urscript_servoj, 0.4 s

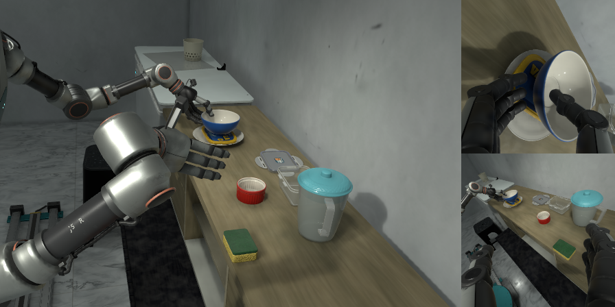R joints 15 56 21 100 -75 82 -121, 525 -415 328, 57 70 -43, 72 -68 -15, 126, tips 0 -75 145, 23 74 147, 0 74 147, -23 74 147. L joints 38 26 1 67 -139 66 -62, 786 393 78, 70 -19 -68, 40 -69 61, 32, tips 0 25 145, 23 -24 147, 0 -24 146, -23 -24 147. Torso joints 698. Base. Camera 340 -1205 717, 30 85 -43, 95 -30 7
servoj([0.2645, 0.9828, 0.3643, 1.7375, -1.3175, 1.4267, -2.1152]) # right
rq_move(0) # right
set_thumb([0.000, -0.075, 0.145]) # right
set_index([0.023, 0.074, 0.147]) # right
set_middle([0.000, 0.074, 0.147]) # right
set_ring([-0.023, 0.074, 0.147]) # right
servoj([0.6681, 0.4530, 0.0224, 1.1750, -2.4183, 1.1456, -1.0783]) # left
rq_move(190) # left
set_thumb([0.000, 0.025, 0.145]) # left
set_index([0.023, -0.024, 0.147]) # left
set_middle([0.000, -0.024, 0.146]) # left
set_ring([-0.023, -0.024, 0.147]) # left
set_torso([0.698])
set_base([0.000, 0.000, 0.0000])

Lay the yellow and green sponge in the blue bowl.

servoj([0.6881, 0.4797, 0.0408, 1.2241, -2.4117, 1.2194, -1.0580]) # left
rq_move(191) # left
set_thumb([0.000, 0.026, 0.145]) # left
